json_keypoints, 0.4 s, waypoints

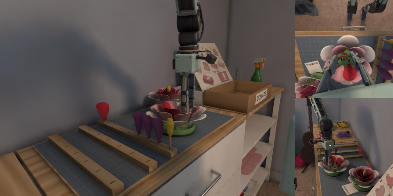R 439 -195 912, 3 -5 -100, -25 97 -5, 49. Base. Camera 75 369 1108, 69 -68 -25, -71 -70 -3
{"arm": {"points": [435.6, -189.2, 1031.4, 447.4, -228.2, 913.4, 430.1, -161.8, 909.8]}, "base": [0.0, 0.0, 0.000]}

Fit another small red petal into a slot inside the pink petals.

{"arm": {"points": [433.2, -187.1, 1029.3, 446.0, -226.4, 911.7, 428.8, -160.7, 907.5]}, "base": [0.4, 0.2, 0.000]}
